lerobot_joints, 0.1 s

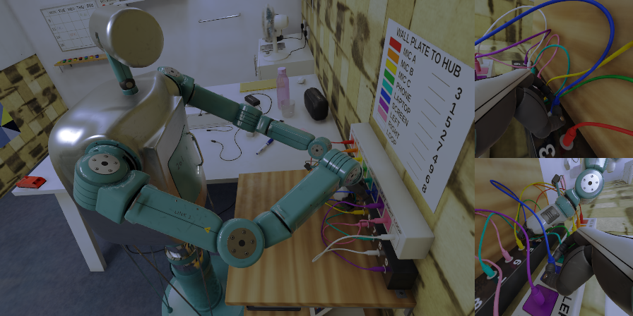R joints 63 14 -50 69 56 -59 -68, 641 -47 175, 60 -9 -80, -2 99 -12, 2, tips 20 34 107, 19 57 108, 6 46 63. L joints 58 8 -60 44 71 -38 -89, 642 50 31, 59 7 -80, 4 99 12, 2, tips 19 -35 107, 19 -57 109, 6 -45 62. Torso joints 354. Base. Camera 408 -623 778, -15 78 -60, 99 7 -15
{"right_j1.pos": 62.7, "right_j2.pos": 13.7, "right_j3.pos": -50.4, "right_j4.pos": 69.2, "right_j5.pos": 56.5, "right_j6.pos": -59.0, "right_j7.pos": -67.9, "right_grip.pos": 2, "right_thumb_x.pos": 19.6, "right_thumb_y.pos": 34.4, "right_thumb_z.pos": 107.5, "right_index_x.pos": 18.5, "right_index_y.pos": 57.3, "right_index_z.pos": 107.8, "right_middle_x.pos": 6.4, "right_middle_y.pos": 45.6, "right_middle_z.pos": 62.8, "left_j1.pos": 58.3, "left_j2.pos": 7.8, "left_j3.pos": -60.2, "left_j4.pos": 44.2, "left_j5.pos": 70.8, "left_j6.pos": -37.8, "left_j7.pos": -88.5, "left_grip.pos": 2, "left_thumb_x.pos": 18.8, "left_thumb_y.pos": -34.5, "left_thumb_z.pos": 106.9, "left_index_x.pos": 18.7, "left_index_y.pos": -57.5, "left_index_z.pos": 108.6, "left_middle_x.pos": 6.3, "left_middle_y.pos": -44.8, "left_middle_z.pos": 62.5, "t1.pos": 353.7, "forward.pos": 0.0, "left.pos": 0.0, "turn_left.pos": 0.0}

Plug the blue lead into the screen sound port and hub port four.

{"right_j1.pos": 63.2, "right_j2.pos": 13.3, "right_j3.pos": -50.3, "right_j4.pos": 67.7, "right_j5.pos": 56.7, "right_j6.pos": -58.5, "right_j7.pos": -68.8, "right_grip.pos": 0, "right_thumb_x.pos": 20.8, "right_thumb_y.pos": 58.5, "right_thumb_z.pos": 90.2, "right_index_x.pos": 23.6, "right_index_y.pos": 35.6, "right_index_z.pos": 92.1, "right_middle_x.pos": 6.4, "right_middle_y.pos": 45.6, "right_middle_z.pos": 63.0, "left_j1.pos": 58.8, "left_j2.pos": 7.0, "left_j3.pos": -59.7, "left_j4.pos": 42.3, "left_j5.pos": 71.8, "left_j6.pos": -37.7, "left_j7.pos": -90.2, "left_grip.pos": 0, "left_thumb_x.pos": 20.3, "left_thumb_y.pos": -58.3, "left_thumb_z.pos": 90.9, "left_index_x.pos": 23.5, "left_index_y.pos": -35.4, "left_index_z.pos": 91.6, "left_middle_x.pos": 6.3, "left_middle_y.pos": -44.8, "left_middle_z.pos": 62.4, "t1.pos": 353.8, "forward.pos": 0.2, "left.pos": 0.0, "turn_left.pos": 0.0}
